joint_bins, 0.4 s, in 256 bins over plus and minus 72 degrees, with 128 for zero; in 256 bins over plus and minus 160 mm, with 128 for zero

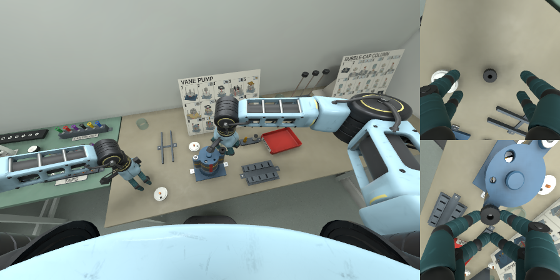R joints 83 28 -97 110 -106 87 -145, 412 -63 951, 10 -8 -99, 66 75 0, 23, tips 18 -19 130, 19 20 131, -19 6 126, -19 -6 126. L joints 84 80 -122 126 -115 61 95, 321 308 849, 0 0 -100, 75 66 0, 89, tips 18 53 131, 19 -52 131, -19 -52 131, -19 52 132. Torso joints 762. Base. Head 0 57. Camera 124 2 1448, 54 0 -84, 0 -100 0

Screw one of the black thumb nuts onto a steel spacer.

122 127 135 124 133 137 208 18 128 127 128 128 129 128 128 128 128 128 128 128 128 128 128 128 128 128 128 203 128 128 128 128 128 128 128 128 128 128 128 128 128 128 128 128 128 128
